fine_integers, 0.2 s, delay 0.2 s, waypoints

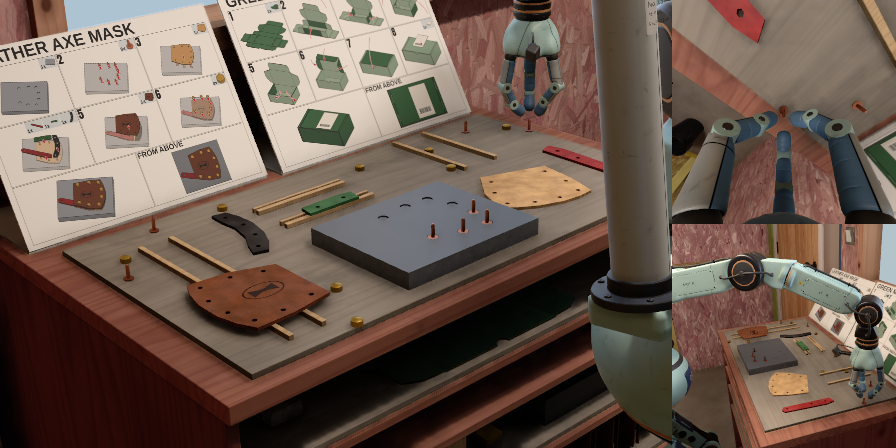R 555 -385 52, 0 0 -100, 97 22 0, 18, tips 0 -17 147, 15 8 146, -15 8 146. Base. Camera -636 973 630, 72 -57 -40, -63 -77 -4
55478,-38458,5234,19559,24538,13,1818,0,-1737,14658,1476,835,14650,-1482,822,14633,0,0,0

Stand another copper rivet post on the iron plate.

55478,-38458,3034,19579,24616,8,1894,0,-1755,14593,1541,893,14617,-1529,884,14577,8,9,1
